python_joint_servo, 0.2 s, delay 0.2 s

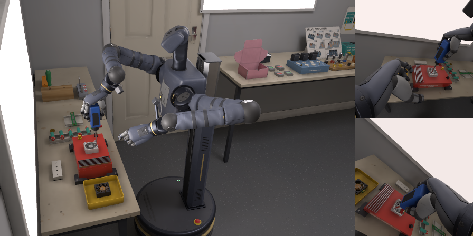R joints 113 -8 -89 82 73 -86 83, 497 182 261, 5 0 -100, 99 15 5, 35, tips 16 17 124, 19 67 126, 3 67 125, -12 54 120, -28 60 109. L joints 58 126 -60 139 130 -26 30, 360 319 237, 18 -70 -69, -97 -26 0, 50, tips 15 -2 124, 15 -91 125, 6 -43 74, -10 -40 66, -21 -39 60. Torso joints 612. Camera 575 1500 1041, -29 -81 -51, -95 30 7
right.servo_j([1.968, -0.138, -1.554, 1.431, 1.276, -1.494, 1.449])
right.gripper.move(0.035)
right.move_thumb(0.016, 0.017, 0.124)
right.move_index(0.019, 0.067, 0.126)
right.move_middle(0.003, 0.067, 0.125)
right.move_ring(-0.012, 0.054, 0.120)
right.move_little(-0.028, 0.060, 0.109)
left.servo_j([1.016, 2.202, -1.040, 2.419, 2.273, -0.446, 0.517])
left.gripper.move(0.050)
left.move_thumb(0.015, -0.002, 0.124)
left.move_index(0.015, -0.091, 0.125)
left.move_middle(0.006, -0.043, 0.074)
left.move_ring(-0.010, -0.040, 0.066)
left.move_little(-0.021, -0.039, 0.060)
torso.move(0.612)

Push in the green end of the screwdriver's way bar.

right.servo_j([1.956, -0.139, -1.563, 1.441, 1.264, -1.490, 1.461])
right.gripper.move(0.020)
right.move_thumb(0.016, 0.058, 0.110)
right.move_index(0.020, 0.041, 0.116)
right.move_middle(0.005, 0.050, 0.119)
right.move_ring(-0.012, 0.055, 0.120)
left.servo_j([1.015, 2.203, -1.039, 2.420, 2.273, -0.446, 0.517])
